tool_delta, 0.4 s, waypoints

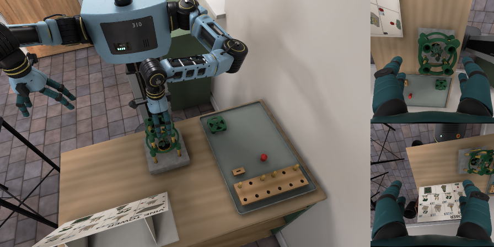R -443 506 453, 0 100 0, 99 0 16, 112, tips 19 -66 131, 19 66 131, -19 66 131, -19 -66 131. L -136 676 510, -6 100 -3, -33 1 94, 112, tips 19 65 131, 19 -65 131, -19 -65 131, -19 65 131. Base. Camera 951, -5 81 59, 100 6 0

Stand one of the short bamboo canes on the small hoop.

R500500500500500500500t500500500i500500500m500500500r500500500 L440429499504519468468t500481500i500518500m500518500r500482500 B501501500
